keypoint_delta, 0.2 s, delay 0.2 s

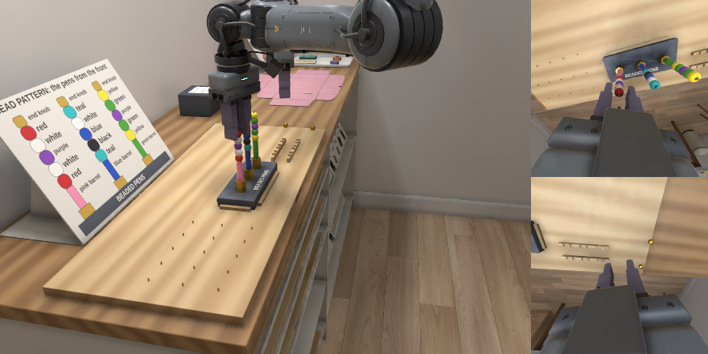R 38 353 1289, 0 100 0, 0 0 100, 26. L -68 329 925, 0 100 0, 64 0 77, 27. Base. Camera 502, -2 42 91, 100 4 0

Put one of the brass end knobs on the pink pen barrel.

R500532551507499498495500498 L514472479480499514481498513 B500500500
